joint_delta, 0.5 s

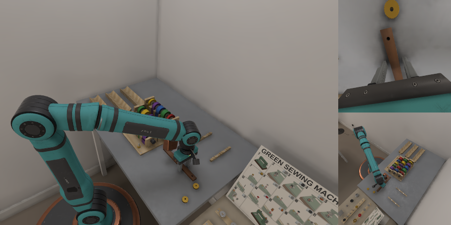R joints 3 -11 121 0 70 -115, 522 -24 14, 0 0 -100, -92 -38 0, 42. Camera 246 -585 811, 24 76 -61, 96 -26 6

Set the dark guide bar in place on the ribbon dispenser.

R500500501500500500472
